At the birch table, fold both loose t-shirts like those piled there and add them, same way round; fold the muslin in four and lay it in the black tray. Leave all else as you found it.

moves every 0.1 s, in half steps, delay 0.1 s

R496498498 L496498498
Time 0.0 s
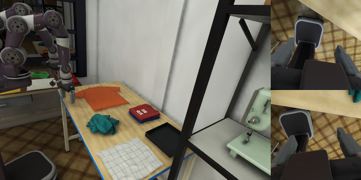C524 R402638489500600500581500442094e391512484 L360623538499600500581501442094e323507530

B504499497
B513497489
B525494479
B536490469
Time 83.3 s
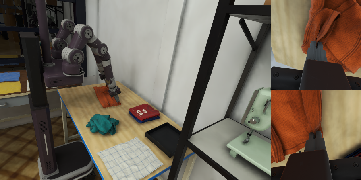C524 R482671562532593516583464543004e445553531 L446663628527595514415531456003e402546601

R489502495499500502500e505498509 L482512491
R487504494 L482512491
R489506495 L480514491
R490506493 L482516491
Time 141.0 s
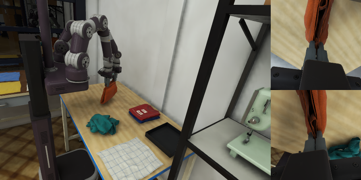C524 R458629546498600506594504466006e447510513 L468629575495600496406497535007e430516564

hold
hold
hold
hold
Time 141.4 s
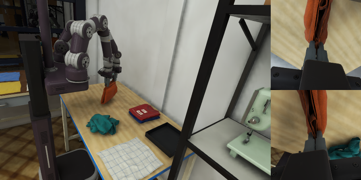C524 R458629546498600506594504466006e447510513 L468629575495600496406497535007e430516564

hold
R502496496500496500500 L496496498500496500500
R506492496500490500500 L496492498500490500500
R512486494500482500500 L495486497501482498500
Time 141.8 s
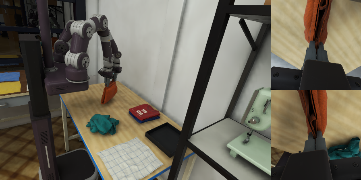C524 R458629546498600506594504467006e447510513 L468629575495600496406497534007e430516564

R517482493501476498500 L493482497501476498500
R520480490499472497500 L491480496501472498500
R522480491499470497500 L491480496501470498500
R523482493499470497500 L491482496501470498500
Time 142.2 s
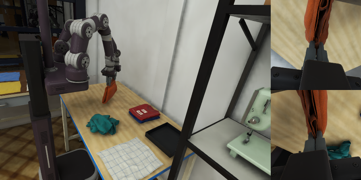C524 R462625545498600505599503483006e448508510 L467625574497600496402498517007e428513563

R523484493499472497500 L492482494501470498500
R520484494499472497500 L492482494501472498500
R520484494497470496500 L492484494501472498500
R522486495496470498500 L492486494501470498500
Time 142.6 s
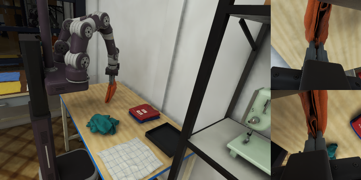C524 R467622543499600504600501505006e450506508 L465622574499600496400499495007e425509562

R522486495498472499500 L491488491500470500500
R522488495498472499500 L494488490500472500500
R521490497498470499500 L494488488502472501500
R521490497498470499500 L493488486502470501500
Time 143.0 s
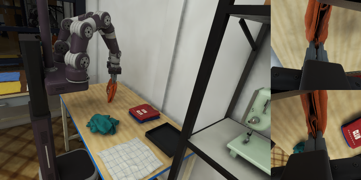C524 R472619543499600502596501528006e452505506 L464619572501600497404500473007e422507560

R521490497499472497500 L493488486502470501500
R521490499499472497500 L494490484502472501500
R521492499498474499500 L496492485502474501500
R516494499498482499500 L496496489502482501500
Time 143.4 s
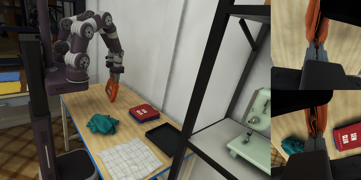C524 R478617542499600501587500549006e454505506 L463617569501600499412500452007e421505558

R509496500498488499500 L497496492502488501500
L498498495500494500500
hold
L498498499
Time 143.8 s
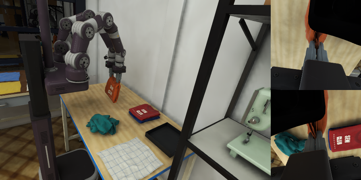C524 R480617543499600499582501557006e455506506 L463616567500600500418500443007e420504557

hold
hold
B502494500
B505484500
B508472501
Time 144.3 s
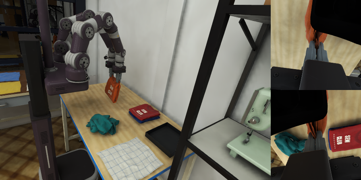C524 R480617542500600499582501557006e456506506 L463616567501600499417500444007e421504556

R507500490502498501500 B512461501
B515451501
B516445501
B517442501
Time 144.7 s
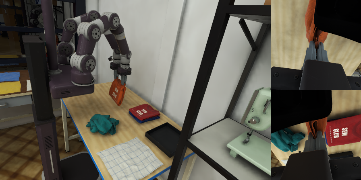C524 R494617531500600500582500558006e469506495 L476616556501600500418500443007e434504545

B518441501
B517442501
R497498501 B516446501
B514453501
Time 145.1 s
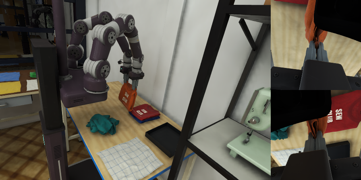C524 R515617514500600500582501558006e490506478 L497616539500600500418500443007e455504529

B511462501
B508473500
B504485500
hold
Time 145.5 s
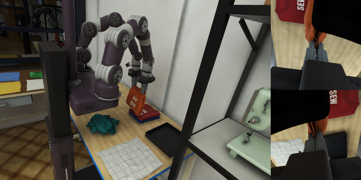C524 R530617503499600500581501558006e504506467 L512616527500600500418500443007e469504517

hold
hold
hold
hold
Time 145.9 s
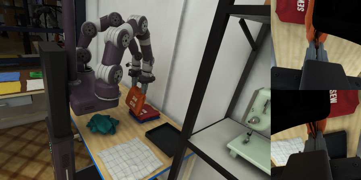C524 R529616503500600500581500558006e505506466 L511616528501600500418500443007e470504516

hold
hold
hold
hold
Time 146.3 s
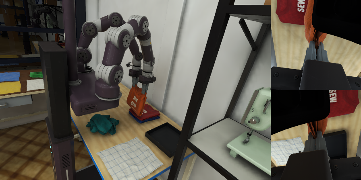C524 R530617503499600500581501558006e505506466 L512616527500600500418500443007e470504516

hold
hold
hold
hold
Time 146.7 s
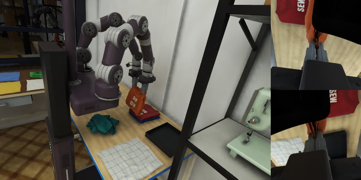C524 R530617503500600500581500558006e505506466 L512616527500600500418500443007e470504516

hold
hold
R498502499 L498502499
R500508500 L500508500
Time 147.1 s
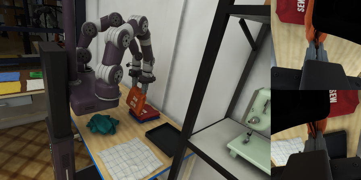C524 R530617503500600500581500558006e505506466 L512616527500600500418500443007e470504516

R504516500 L504518500
R506524501500502500500 L508526502
R509530504501502498500 L511530505
R513530506 L514530509502500501500
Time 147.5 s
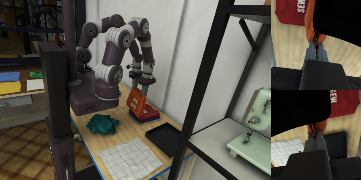C524 R531620503499600499582501557006e507508468 L513621528500600500418500443007e473507517

R514528509 L515528511
R518526513 L518526513
R522524515 L524524516
R524522516 L525522518
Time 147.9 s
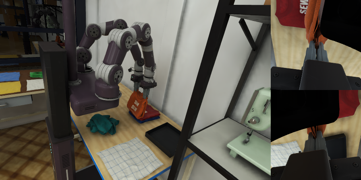C524 R534627505500600500582500557006e510514472 L517627530499600500418500443007e478513519

R525522516 L523522517
R524524516 L522524515
R522526515 L522524515
R522524515 L522524515
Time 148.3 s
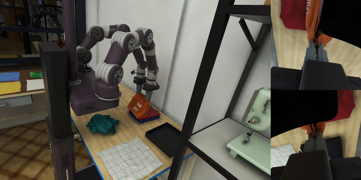C524 R540633509500600500582500557006e515521475 L523633534499600500418500443007e483520522

R521524517 L522526515
R521526517 L521526517
R520526514 L519526516
R520526514 L520526514
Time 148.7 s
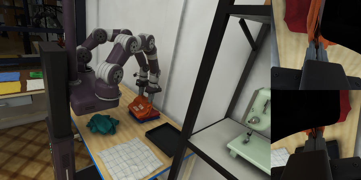C524 R545639513500600500582500557006e518528478 L528639538499600500418499443007e487527525

R520526514 L518526513
R519528511 L518528513
R517530510 L518528513
R516530512 L516530512
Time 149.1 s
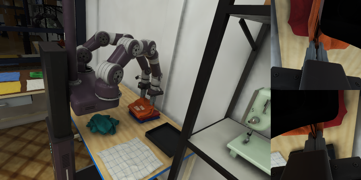C524 R550646516500600500582500557006e522535481 L533646541499600500418499443007e490535527

R515526511 L514528509
R512522508 L512524508
R506516505 L506516505
R504510502 L503508504
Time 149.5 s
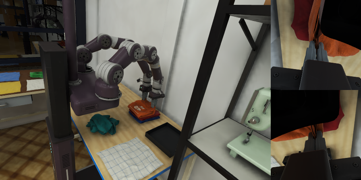C524 R554652519500600500582500557006e524543482 L537652544499600500418499443007e493542528

R502502501 L502502501
hold
hold
hold
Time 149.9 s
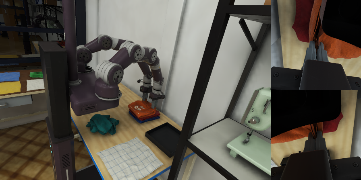C524 R555654519500600500582500557006e525545483 L537654544500600500418500443007e493544529

R502498501 L502498501
R505500503 L505498503
R512502503 L511500505
R517502506 L515504505
R517504506 L515506505
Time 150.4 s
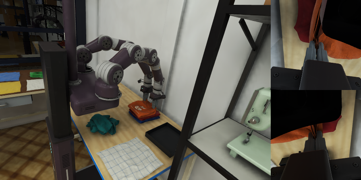C524 R556654520500600500582500557006e525546483 L539654545500600500418500443007e494545529

R515506505 L514506504
R512510503 L511508505
R508512502 L511510505
R508514502 L507514503
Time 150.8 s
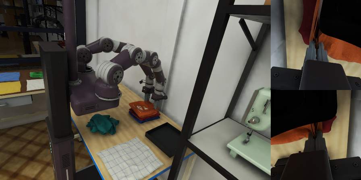C524 R560656521500600500582500557006e527550483 L543656546500600500418500443007e495550529

R506516501 L506516501
R505516503 L506518501
R504518502 L502518501
R500518500 L502518501501500498500
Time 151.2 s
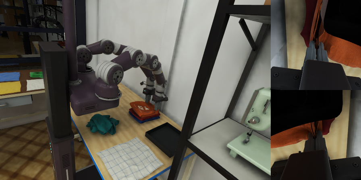C524 R562660522500600500582500557006e528555483 L544660547499600500418500443007e496555530

R498518499 L500518500
R498518499 L498514499
R496516498 L497512501
hold
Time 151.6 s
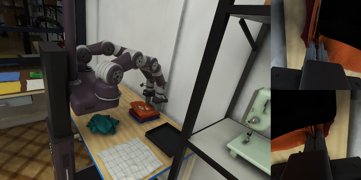C524 R562663523501600500582499557006e528558484 L545663547500600500418500443007e497558530

hold
L496508498
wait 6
R501504498500500500510 L499502502500500500509
R504500500499502502522 L503498504499500502521
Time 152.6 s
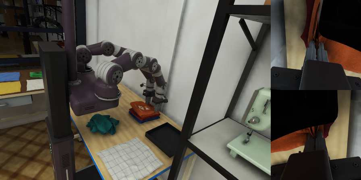C524 R562663523501600501582499557006e528559484 L545663547500600500418501443007e497559530

R505502503 L506498505
R506496505500500500512 L508494506500500500512
R506494505 L508492506
R509492504 L506492505
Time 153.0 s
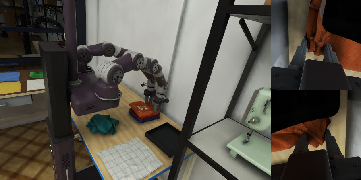C524 R564663524499600500582500557040e529560484 L547663549499600500418499443040e497560531

R507480503 L505480504
R502466501 L502466501
R496448498 L497448496
R495438497500500500503 L494438495500500500503
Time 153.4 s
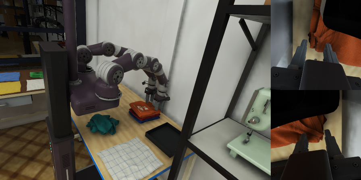C524 R566658525500600500582500557040e529558484 L548658550500600500418500443040e497558531

R495458496 L495456497
R496484498 L496486498500500500500
hold
R500500500 L500500500
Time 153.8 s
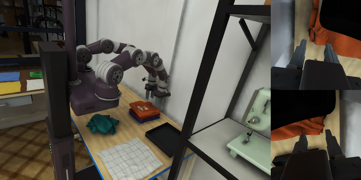C524 R565650524500600500582500557043e529550483 L548651549500600500418500443043e496550531

hold
hold
hold
hold
